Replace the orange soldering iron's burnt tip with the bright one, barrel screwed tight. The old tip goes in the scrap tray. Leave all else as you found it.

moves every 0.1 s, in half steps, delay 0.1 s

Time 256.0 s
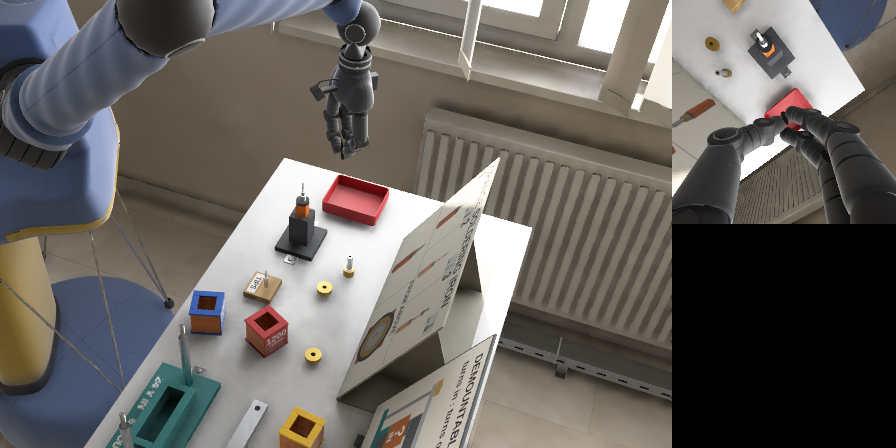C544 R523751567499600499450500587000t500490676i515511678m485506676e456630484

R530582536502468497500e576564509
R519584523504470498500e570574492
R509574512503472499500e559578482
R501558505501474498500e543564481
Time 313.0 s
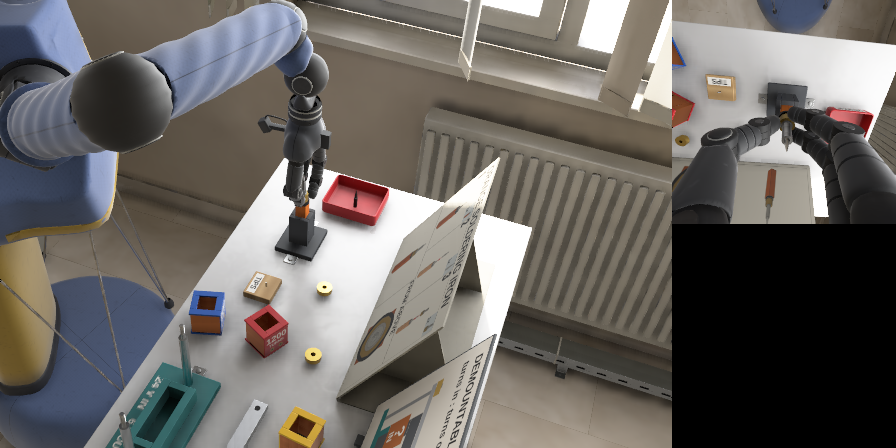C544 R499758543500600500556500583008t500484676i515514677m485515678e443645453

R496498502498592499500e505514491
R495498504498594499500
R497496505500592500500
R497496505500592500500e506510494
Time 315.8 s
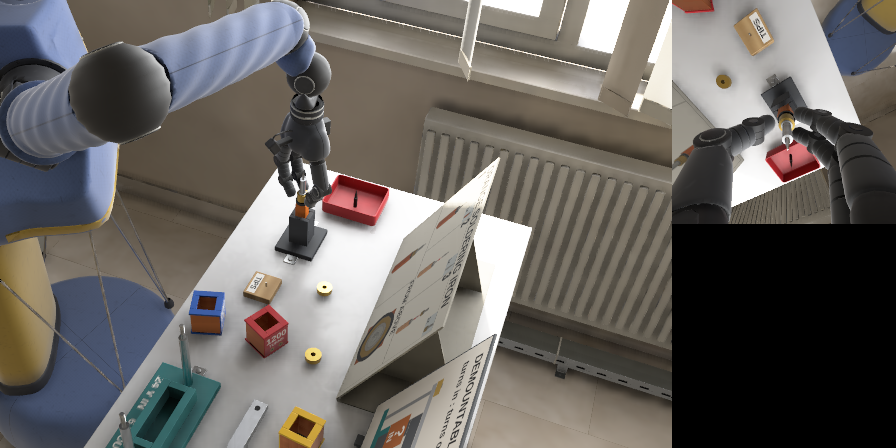C544 R500759543500600500423500564023t500477676i515522678m485522678e442642455

R500498504500408500500
R500498504500406500500
R498498503500406500500e497498501
R498496503502406501500
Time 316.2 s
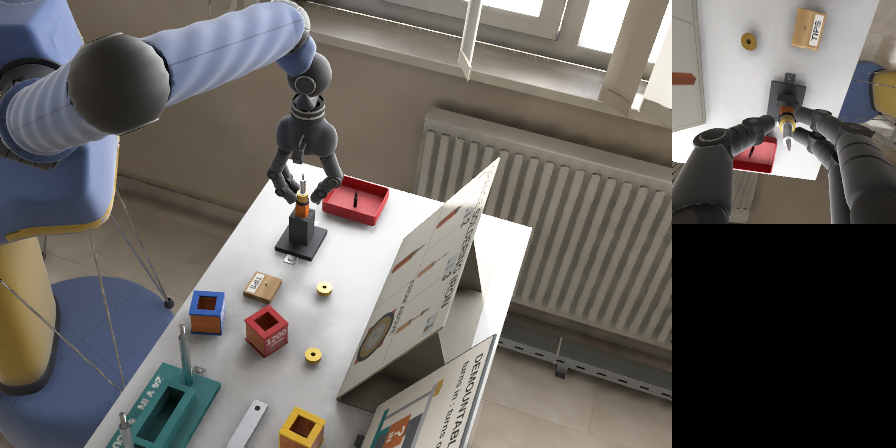C544 R500759543500600500400500507023t500477676i515522678m485522678e442640456

R498498503502406501500
R497496505500406500500e498496503
R497496505500406500500
R495498504500408500500
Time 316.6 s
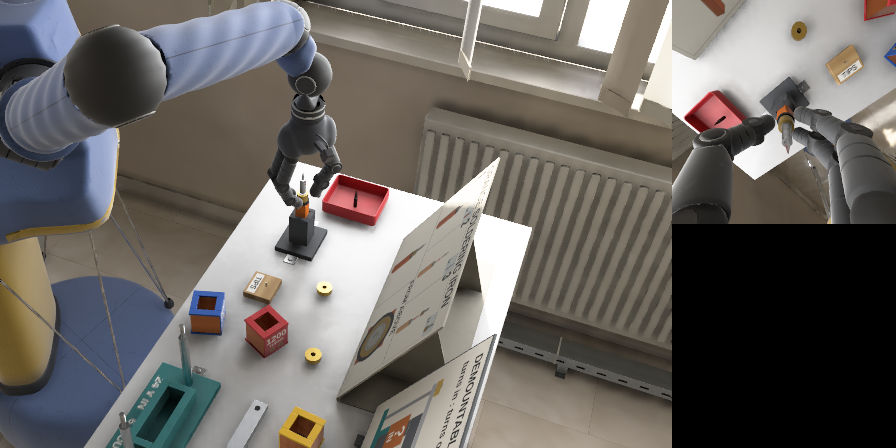C544 R500759544500600500425500433023t500477676i515522678m485522678e441638458

R496498502500408500500e496498500
R496498502500406500500
R496496502502406501500
R495496504500406500500e496496500
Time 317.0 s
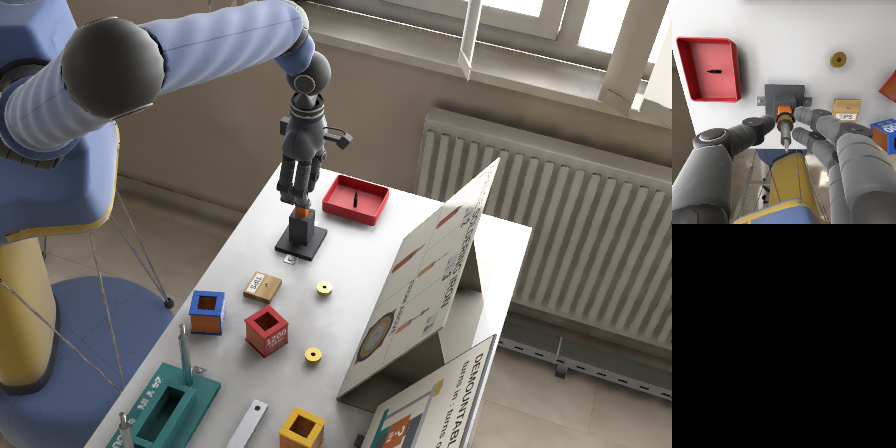C544 R500759544500600500478500403023t500477676i515522678m485522678e439636459

R496496502500406500500
R496498502500430500500
R497498501500470500500
R497498501500494500500
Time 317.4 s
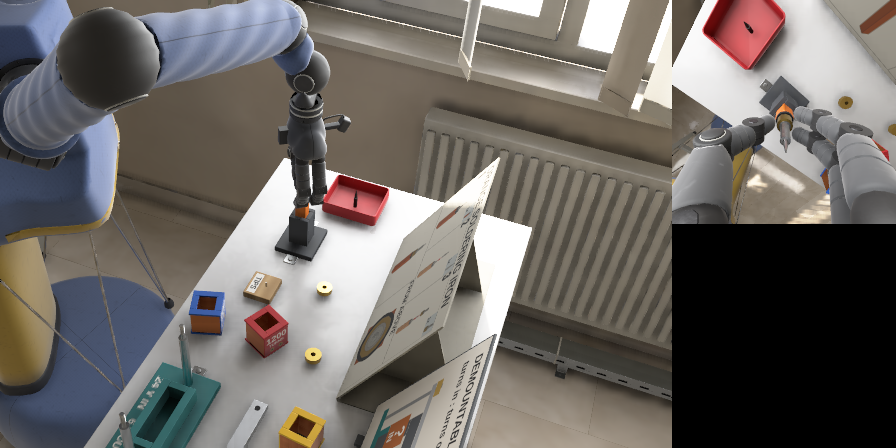C544 R499759544500600500534500406023t500477676i515522678m485522678e439634460

hold
Rt500501500m500498499
R498496503500502500500t500505500i500496500m500494499
R497496505500504500500m500495500
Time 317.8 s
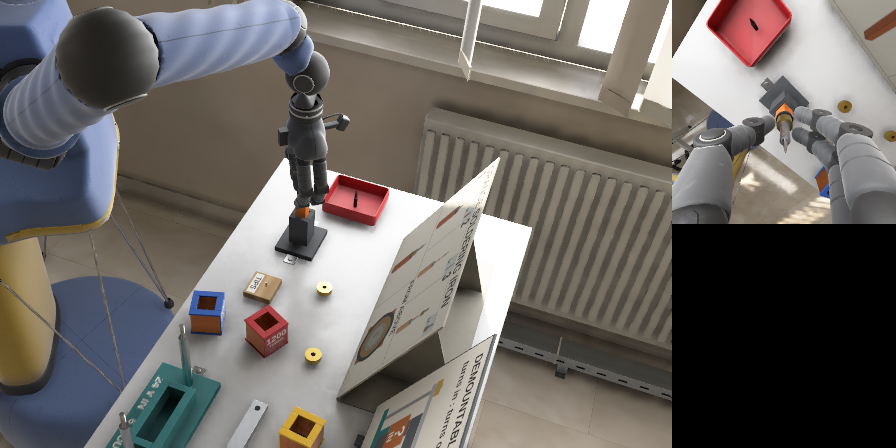C544 R499759544500600500534500406020t500478676i515521678m485520678e439635460

R497498505500504500500t500505500i500496500m500496500
R496498502500504500500t500505500i500496500m500496500
R497498501500506500500t500499500i500496500m500501500
R499498502500508500500t500499500i500496500
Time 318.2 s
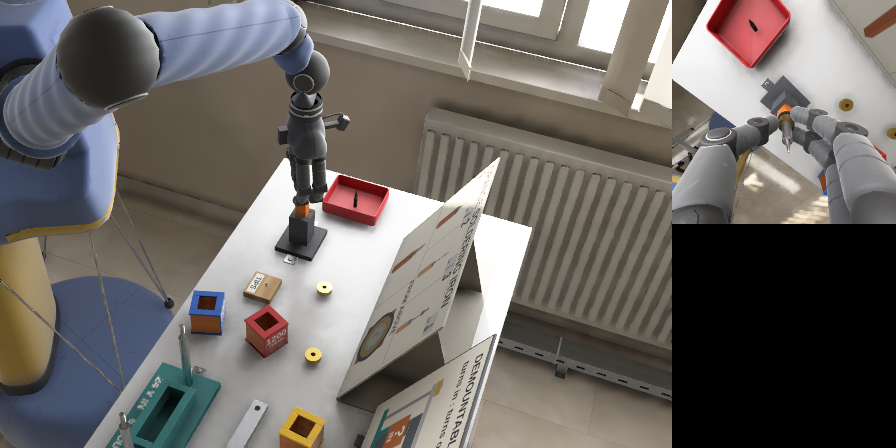C544 R499759544500600500531500405013t500482677i515517678m485518678e439635460

R499498502500512500500t500502499i500501500m500499499
R499498502500518500500t500513495i500494497m500491497
R499498502498534499500t500519492i500488495m500485495
R499496502498554499500t500515494m500487496e508512491
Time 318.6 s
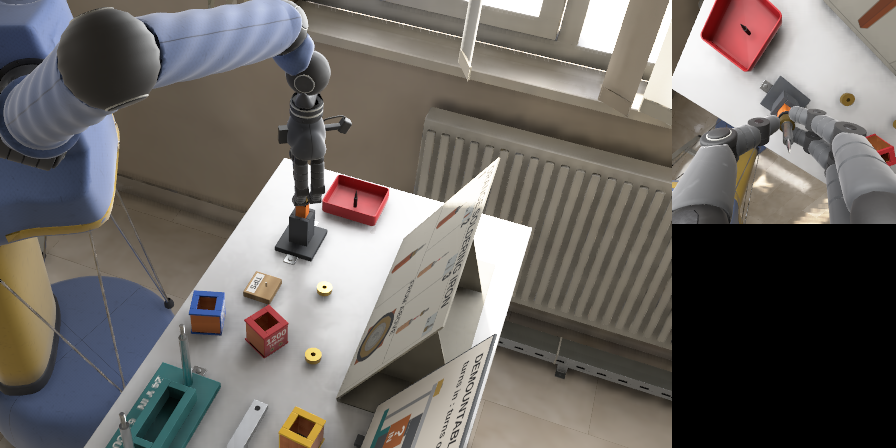C544 R499759544500600500510500400008t500485676i515515677m485516678e439635460

R501496503500574500500t500516493i500487495m500486495e521542473
R502496501501588498500t500518492i500486494m500485494e523548469
R501498498499594497500t500522489i500483493m500482492
R500496500498594499500t500523489m500481492e509516489
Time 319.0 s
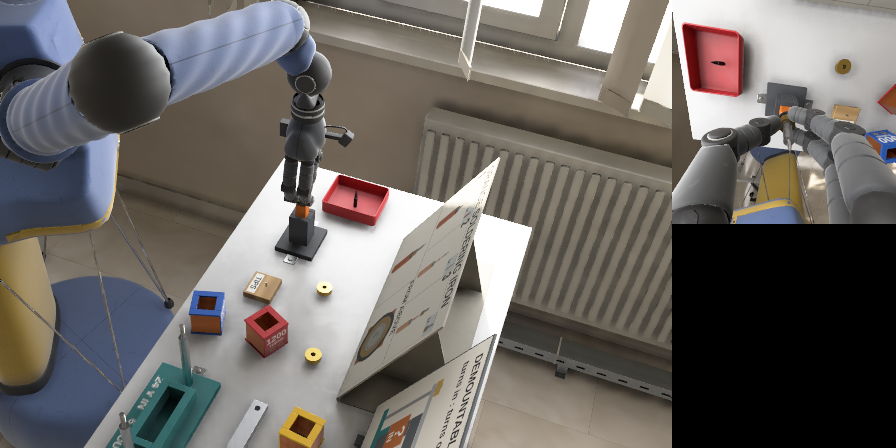C544 R500759544500600500447500415007t500485676i515514677m485515677e442641456

R499496502498594499500e503508495
R500498500498594499500
R499496497500594500500
R499496497500594500500
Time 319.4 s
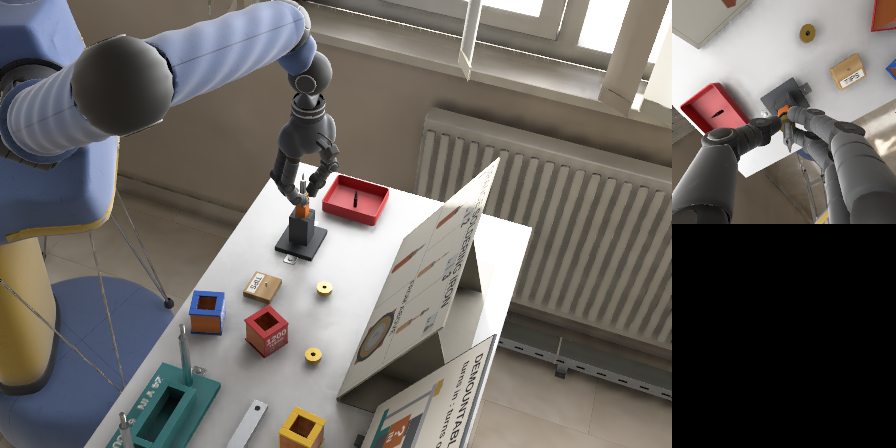C544 R500759544500600500408500462007t500486676i515514677m485515677e443642456

R498496496499594497500
R497496498499596497500e502512489
R496496500498596499500
R497498501500596500500e506516490
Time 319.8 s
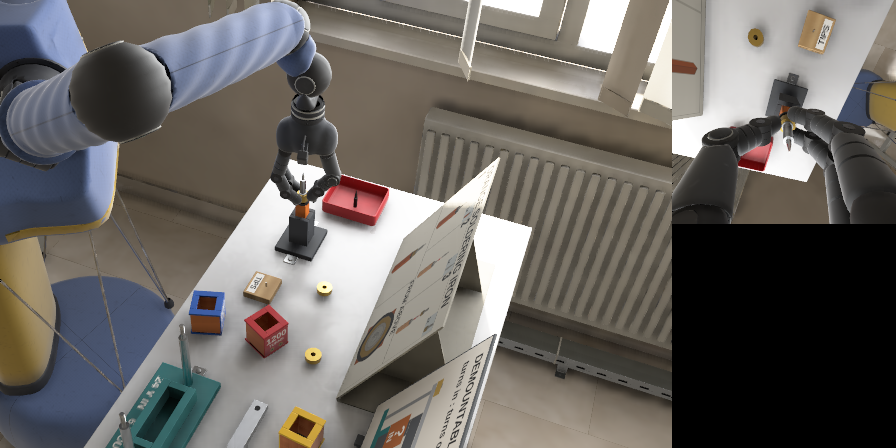C544 R500759543500600500408500540007t500486676i515514677m485515677e443643455

R496498500500596500500
R497496498498586499500
R496496500498562499500e502510492
R496496502498542499500
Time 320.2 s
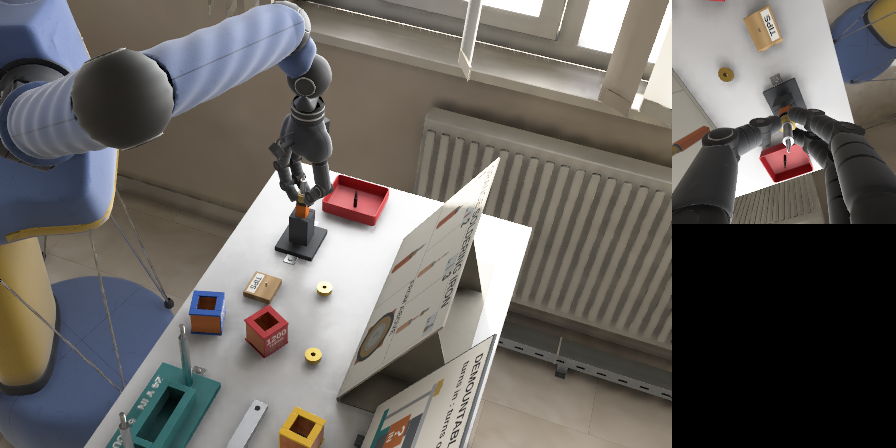C544 R500759542500600500441500581007t500486676i515514677m485515677e443645453

R497496501500536500500
R497496501500534500500
R497496501498534499500
R497496501498534499500
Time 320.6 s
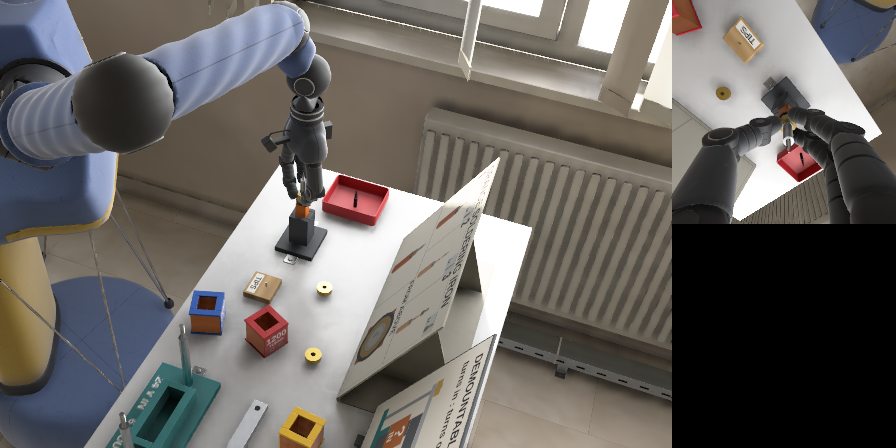C544 R499759542500600500464500593007t500486676i515514677m485516677e443645453

R497496501500534500500e502514492
R497496501500534500500
R497496501498534499500
R497496501498534499500
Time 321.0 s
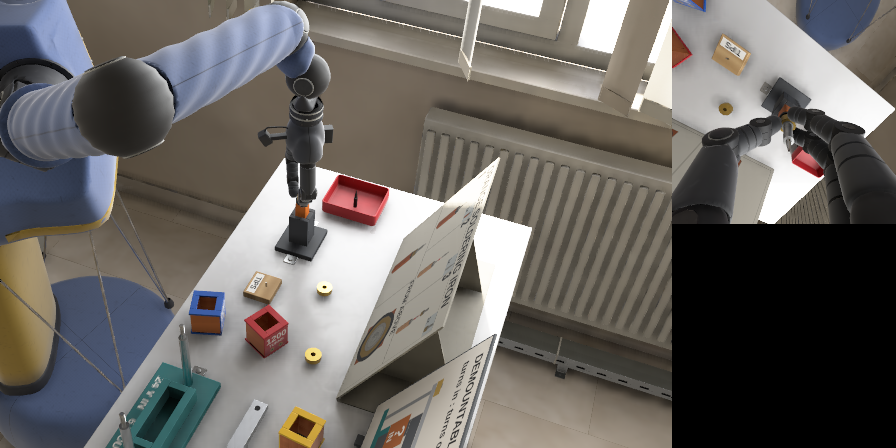C544 R499759542500600500492500600007t500486676i515514677m485516677e443646452

R499496502498536499500
R499496502500532500500
R497496501500522500500
R497496501498516499500
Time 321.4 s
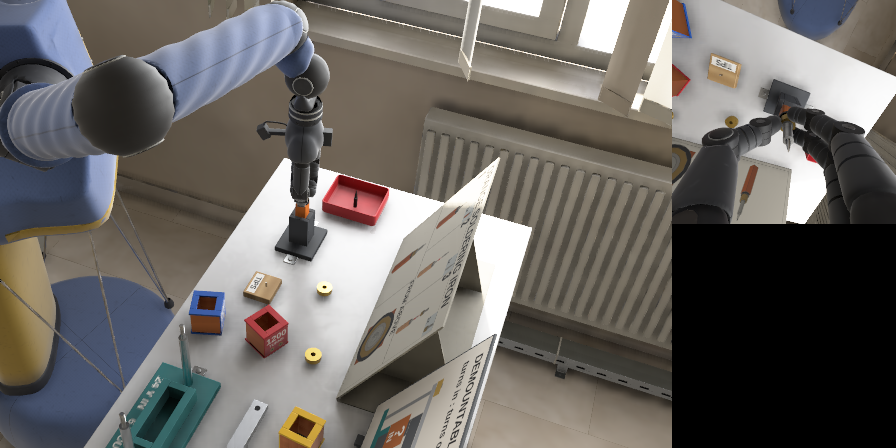C544 R499759542500600500512500599006t500486676i515514677m485516677e443646452

R499496502498512499500e504510493
R499496502500512500500t500522489m500480491
R499496502500512500500
R497498501500498500500
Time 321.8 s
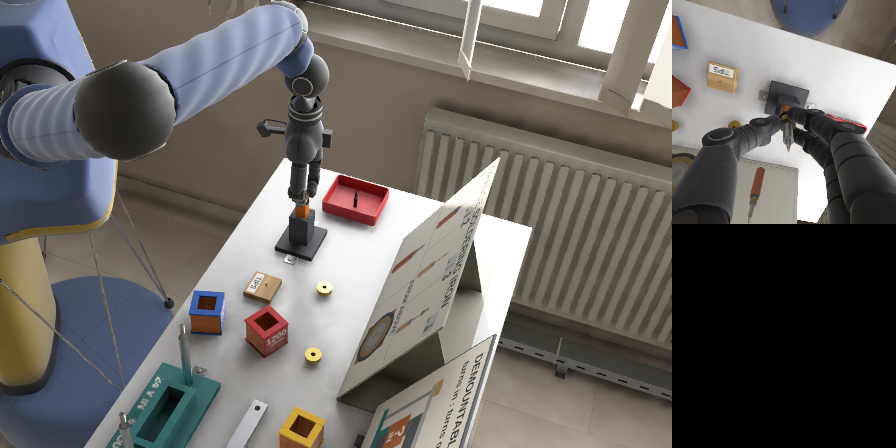C544 R499759542500600500519500598006t500486676i515513677m485516677e444647452

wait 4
Rt500518491i500487494m500484493
Rt500507497i500495498m500494498
Rt500499500i500501500m500501500
Rt500498500i500502500m500502500
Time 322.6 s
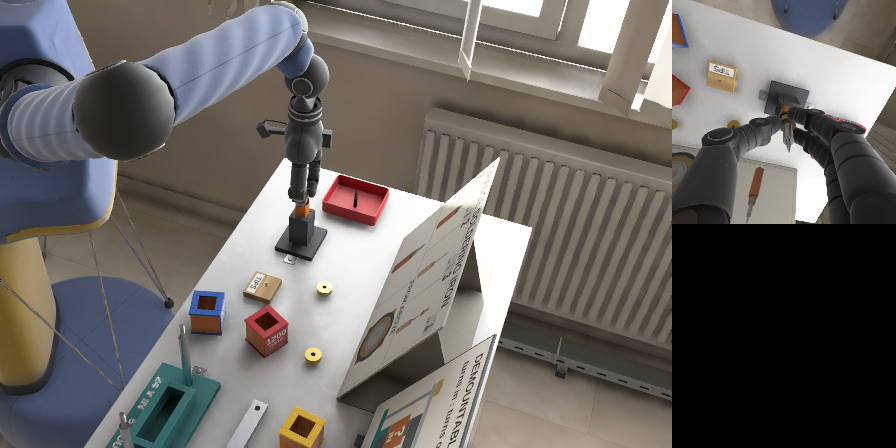C544 R499759542500600500516500599009t500485676i515514677m485517678e444647451

Rt500497500i500503500m500502500
Rt500496500i500504500m500503500
Rt500488500i500512500m500511500
R498496503t500481500i500522500m500522499
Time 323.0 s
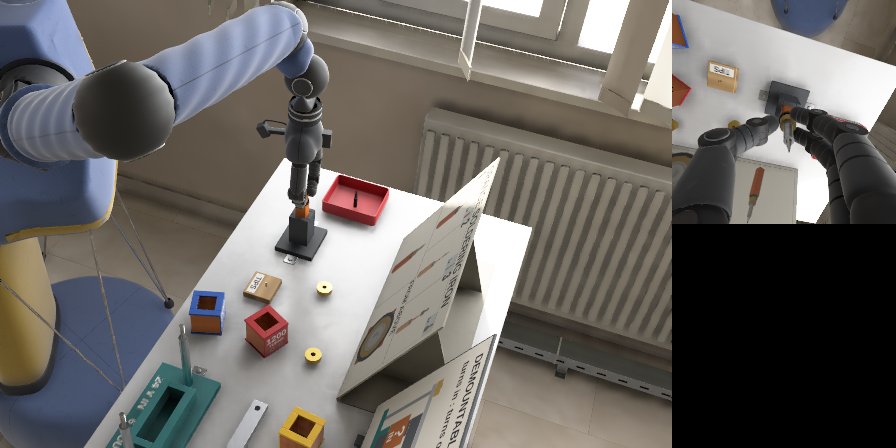C544 R499759542500600500516500599020t500478676i515520677m485522678e444647452

Rt500475500i500527500m500525500
Rt500476500i500524500m500522500
Ri500514500m500512500
hold
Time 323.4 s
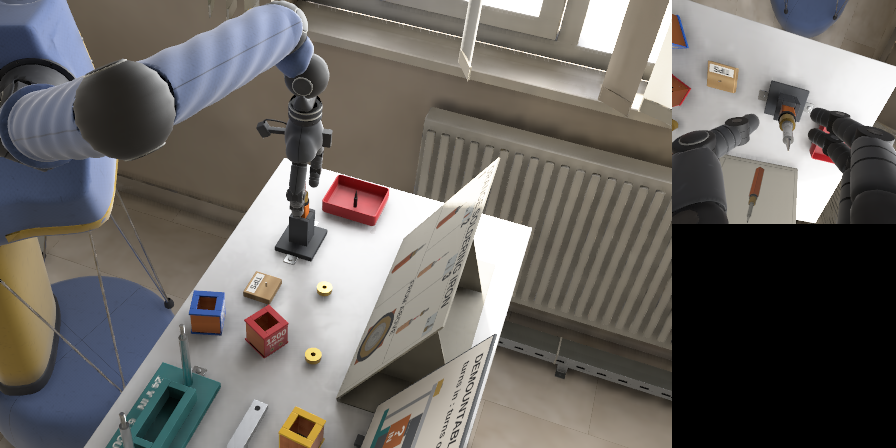C544 R499759543500600500516500599076t500450676i515548677m485549678e444647452

Rm500502500
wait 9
R497496501
R497486501
R499476502
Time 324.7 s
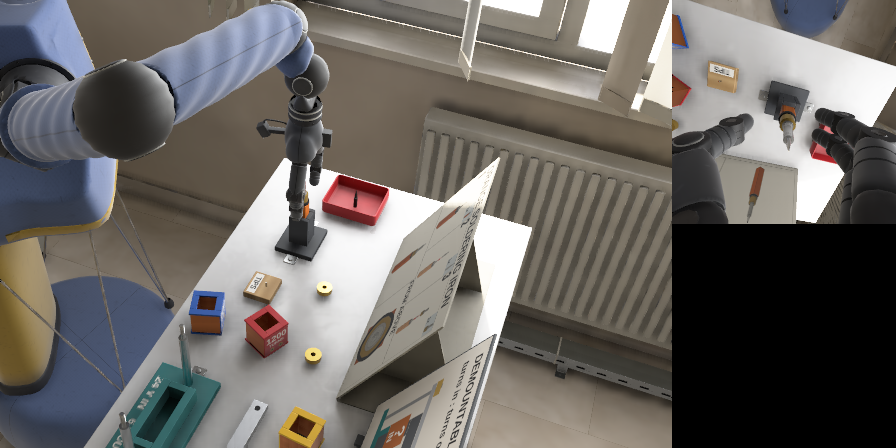C544 R499758542500600500516500599080t500448676i515550677m485550678e443647452

R498462503e480476507
R498448503e466456515
R498428503498500499500
R496416502
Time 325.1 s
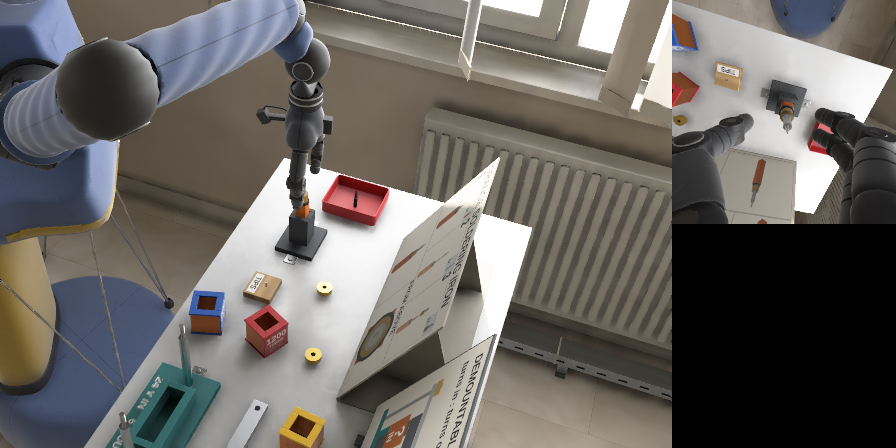C544 R499745543500600500516500599080t500448676i515550677m485550678e437638455

R499406502
R499400502
R498408503e455448529
R497424505e455448534
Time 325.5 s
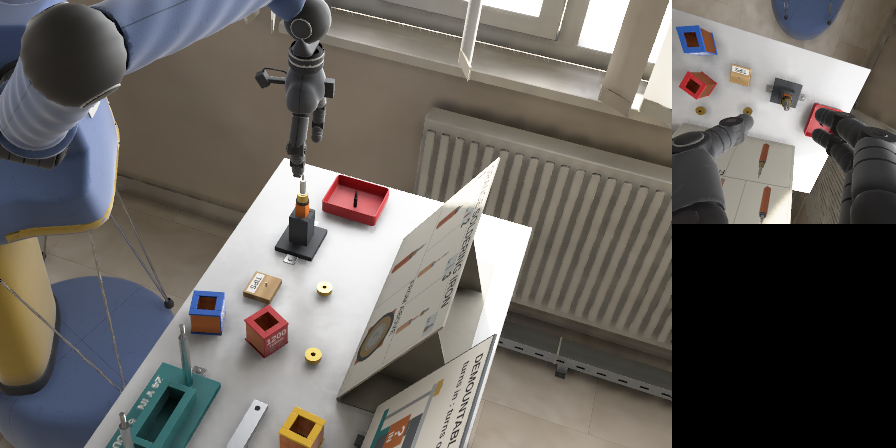C544 R499725543500600500516500599080t500448676i515550677m485550678e427629459

R498444503e469464526
R499464502e486484513
R500482500
hold
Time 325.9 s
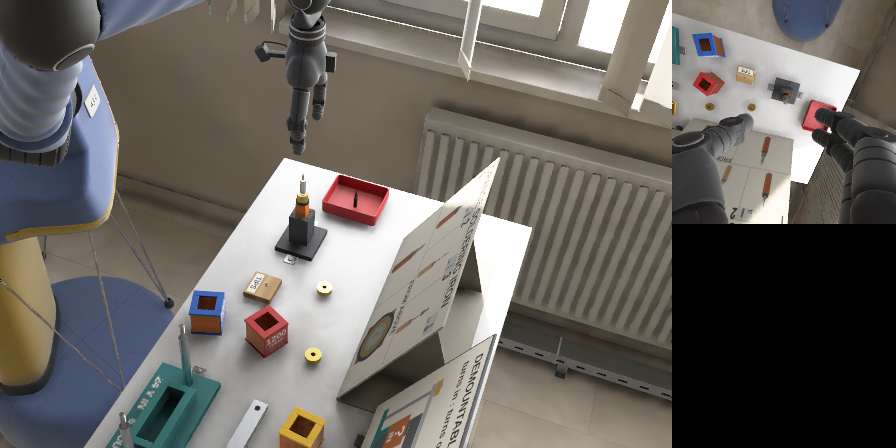C544 R499719543500600500516500599080t500448676i515550677m485550678e422623463

hold
hold
hold
hold
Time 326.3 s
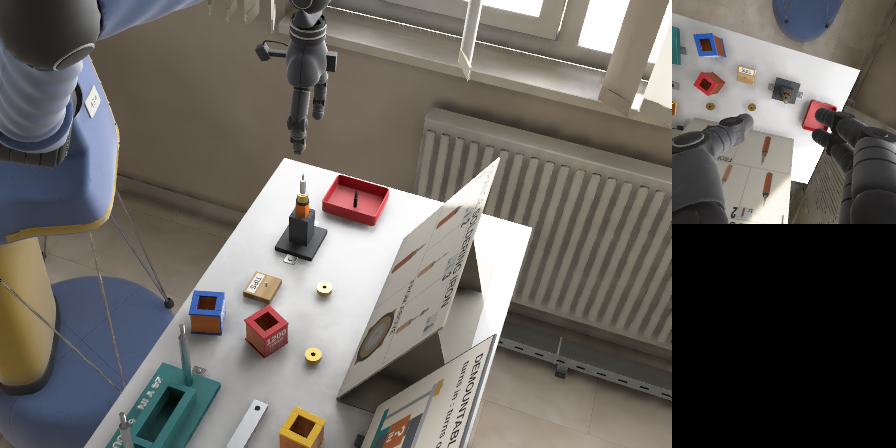C544 R499719543500600500516500599080t500448676i515550677m485550678e422623463

hold
hold
hold
hold
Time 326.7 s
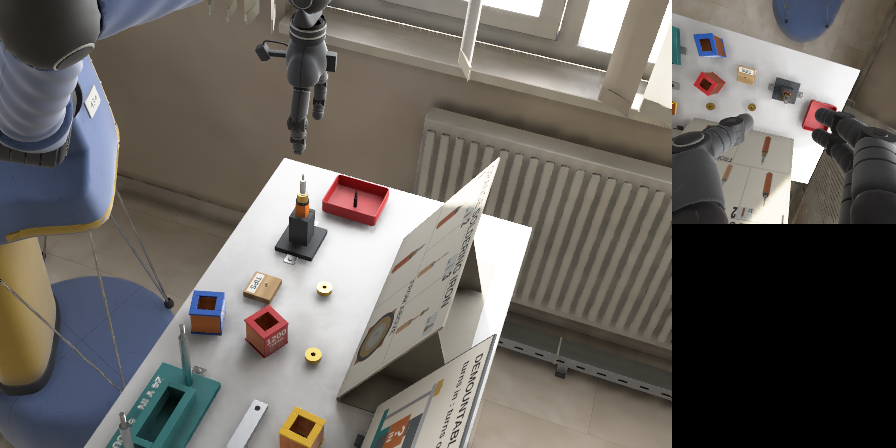C544 R499719543500600500516500599080t500448676i515550677m485550678e422623463

hold
hold
hold
hold
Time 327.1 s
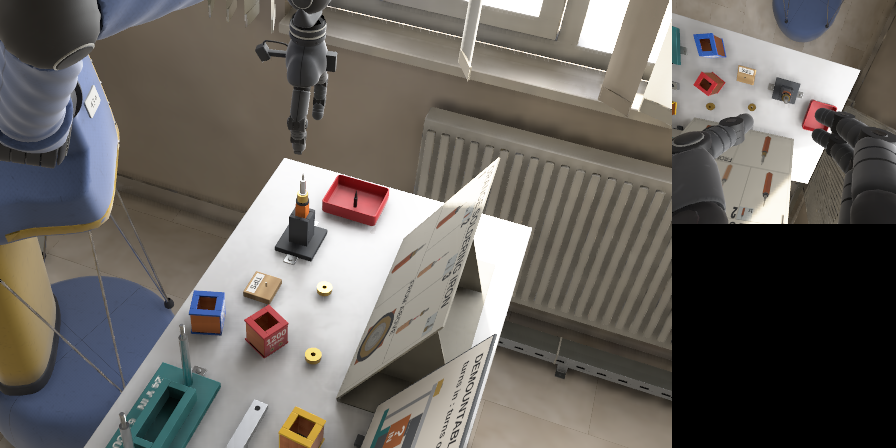C544 R499719543500600500516500599080t500448676i515550677m485550678e422623463

done
